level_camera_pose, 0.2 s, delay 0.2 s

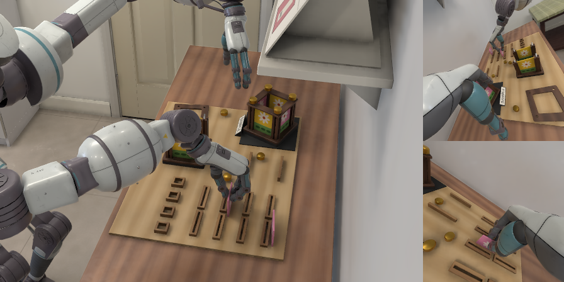R 52 1048 1100, 4 100 0, 98 -4 -18, 1, tips 22 45 154, 34 66 155, 9 67 155. L 70 947 1538, -1 100 -1, -28 1 96, 119, tips 21 14 152, 30 -130 154, 6 -130 154. Base. Camera 1114, 0 62 78, 100 0 0
R513762525504600500598496482001t500500500i500500500m500500500 L518737634499600499472501596119t500500500i500500500m500500500 B500500500

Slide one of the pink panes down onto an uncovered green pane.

R513762525504600500598496482000t502517494i497491496m499494496
